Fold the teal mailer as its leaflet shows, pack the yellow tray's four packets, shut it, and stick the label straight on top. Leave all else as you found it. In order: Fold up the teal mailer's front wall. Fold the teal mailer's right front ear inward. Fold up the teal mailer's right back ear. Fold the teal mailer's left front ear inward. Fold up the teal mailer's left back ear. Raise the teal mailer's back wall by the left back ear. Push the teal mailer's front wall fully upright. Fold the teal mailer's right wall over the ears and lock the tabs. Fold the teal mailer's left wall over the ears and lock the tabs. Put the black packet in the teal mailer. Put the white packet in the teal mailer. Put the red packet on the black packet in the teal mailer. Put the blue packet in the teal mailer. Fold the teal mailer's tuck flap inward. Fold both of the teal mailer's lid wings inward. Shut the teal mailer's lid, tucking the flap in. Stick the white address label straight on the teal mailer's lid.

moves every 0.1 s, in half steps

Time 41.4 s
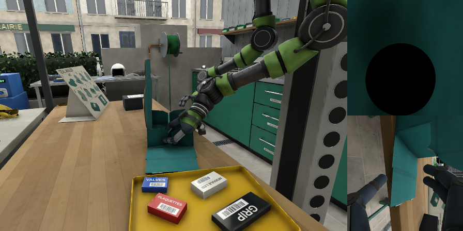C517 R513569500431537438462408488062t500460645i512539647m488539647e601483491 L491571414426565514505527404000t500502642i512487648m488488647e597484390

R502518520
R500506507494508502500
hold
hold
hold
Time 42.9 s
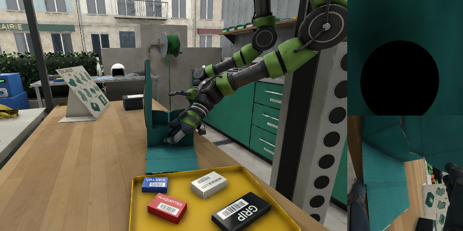C517 R503560490429533438464407492126t500421644i512574646m488574646e604483494 L491571413426566514505526404000t500501642i512488648m488489647e597484390

R497476471
R495472472504496502500t500506502
R495470475501502502500
R494468477501504502500t500508503
R494470480t500507503
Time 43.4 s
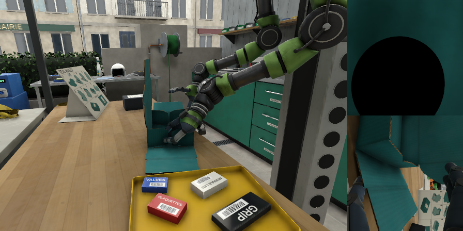C517 R503555485431536437465407486126t500423644i512574646m488574646e609482494 L491571413425565513506526404000t500501642i512488648m488489647e597484390

R493470483499506503500t500506503
R493474486496506505500
R494474487494508509500t500504502
R494476487492508510500
R495476486492508510500
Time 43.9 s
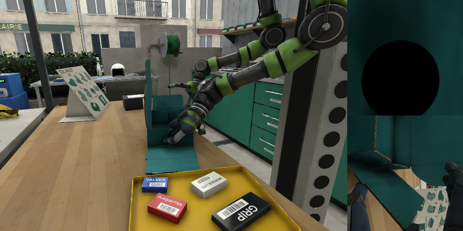C517 R502549483427532440468406490126t500426646i512574646m488574646e613481494 L491571413426566514505527404000t500501642i512488648m488489647e597484390

R494478487490508510500t500503501
R492480488486506507500t500503501
R486482490479506505500t500503501
R484484491474506501500
R483486493470506499500t500503501
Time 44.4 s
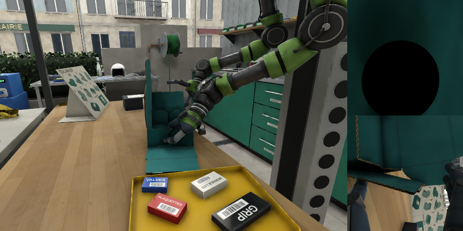C517 R500545481423522440472404501126t500425646i512574646m488574646e614480494 L491571413426566514505527404000t500501642i512488648m488489647e597484390

R483486493470506499500
R488490494478504500500
hold
R495498496494500502500
R498500497
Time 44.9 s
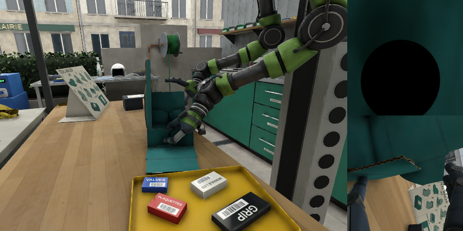C517 R498543480421514440472405514126t500425645i512574646m488574646e611481494 L491571414426566514505527404000t500501642i512488648m488489647e597484390

hold
hold
hold
R492518496494500499500t500510500i500491500m500491500
R487536495493502500500t500513500i500487500m500487500
R481550496493502500500t500513500i500488500m500488500
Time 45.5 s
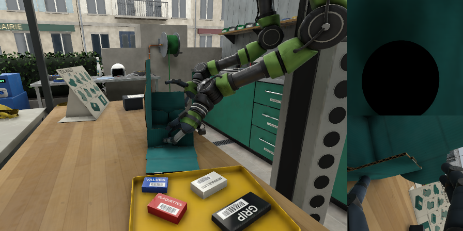C517 R497545480421513440472405516117t500431645i512566647m488566647e609482494 L491571414426566514505527404000t500501642i512488648m488489647e597484390

R479554495t500513501i500489500m500489500
R481546486509504499500t500513500i500488500m500488500
R487536478524506496500t500512500i500488500m500488500
R491526472538508495500t500511500i500489500m500489500
R492520471544508496500t500512500i500488500m500488500
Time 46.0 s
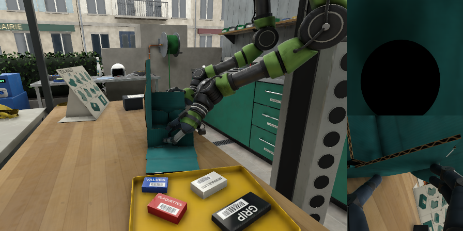C517 R494554478420520444471405508079t500452645i512549647m488548647e606482497 L491571414426566514506527404000t500501642i512488648m488489647e597484390

R493516469549506505500t500512500i500488500m500488500
R497514468552504512500t500512500i500488500m500488500
R500512466557502519500t500512500i500488500m500488500
R502510467558502523500t500512500i500488500m500488500
R502510467553500524500t500505500m500495500
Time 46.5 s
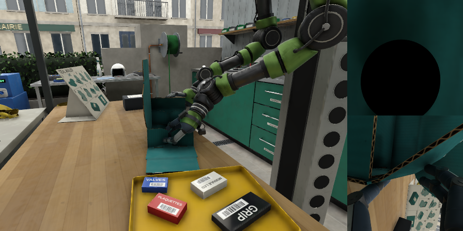C517 R494557473416533457477407473050t500468646i512540647m488530647e611481504 L491571414426566514505527404000t500501642i512488648m488489647e597484390

R499510471548498523500t500505500i500488499m500494500
R497512471542498522500t500505500i500500499
R495514472540498523500
R496514473537498525500t500505499i500494499m500497499
R495514475533498530500
